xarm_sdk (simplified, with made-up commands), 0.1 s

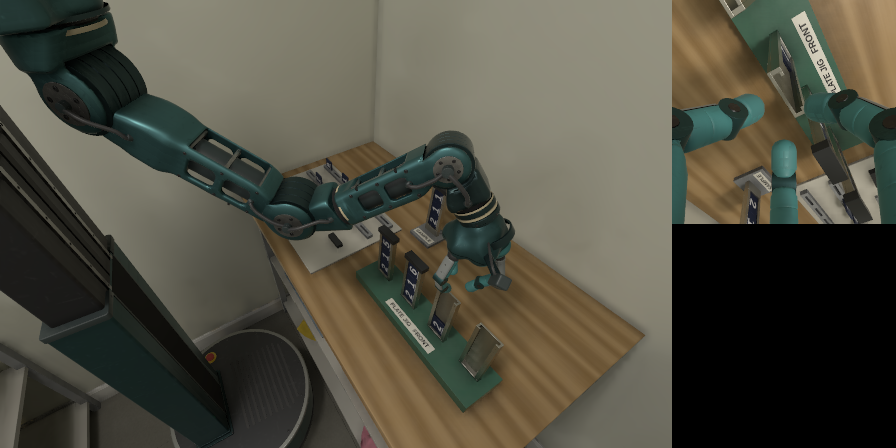R 520 -367 1071, -3 3 -100, -56 83 4, 31, tips 0 -24 152, 21 12 153, -21 12 152. Base. Camera 191 -587 1551, 29 66 -69, 89 -45 -5
arm.set_servo_cartesian([520.2, -367.0, 1070.9, 177.6, -0.7, -145.7])
arm.set_gripper_position(181)
arm.move_thumb(0.0, -24.0, 151.9)
arm.move_index(21.2, 12.2, 152.6)
arm.move_middle(-20.6, 11.9, 152.3)
base.move(0.0, 0.0, 0.0)

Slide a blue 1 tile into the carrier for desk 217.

arm.set_servo_cartesian([523.1, -348.4, 1070.8, 177.4, -0.5, -145.7])
arm.set_gripper_position(182)
arm.move_thumb(0.0, -23.5, 152.0)
arm.move_index(20.8, 12.7, 152.7)
arm.move_middle(-20.5, 12.5, 152.2)
